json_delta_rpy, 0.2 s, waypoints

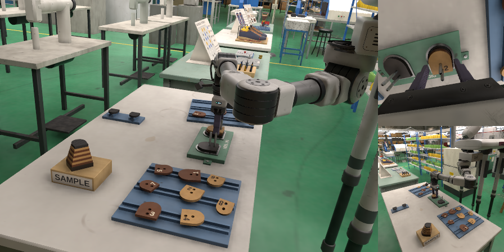R 590 -26 46, 0 -1 -100, 11 -99 1, 62. Base. Camera 345 1025 494, 29 -87 -39, -93 -35 8

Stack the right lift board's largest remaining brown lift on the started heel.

{"arm": {"position": {"x": -0.1, "y": -0.5, "z": 10.0}, "rotation": {"roll": 0.0, "pitch": 0.0, "yaw": -0.2}, "grip": 0.60}, "base": {"forward": -0.2, "left": 0.1, "turn_left": 0.0}}
